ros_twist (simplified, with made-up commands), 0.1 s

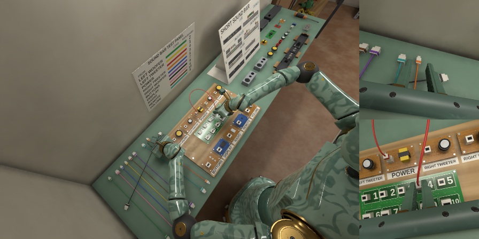R 626 -53 68, 51 8 -86, 16 -99 0, 11. L 741 328 42, 82 18 -54, 21 -98 -1, 29. Base. Camera 357 392 869, 40 -28 -87, -66 -75 -6

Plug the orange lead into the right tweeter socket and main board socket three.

right_twist: {linear: {x: -0.004, y: -0.001, z: -0.019}, angular: {x: 0.01, y: -0.06, z: 0.00}}
right_gripper: {position: 0.000}
left_twist: {linear: {x: 0.039, y: 0.003, z: -0.020}, angular: {x: 0.01, y: 0.00, z: 0.04}}
left_gripper: {position: 0.017}
cmd_vel: {linear: {x: 0.000, y: 0.000}, angular: {z: 0.00}}
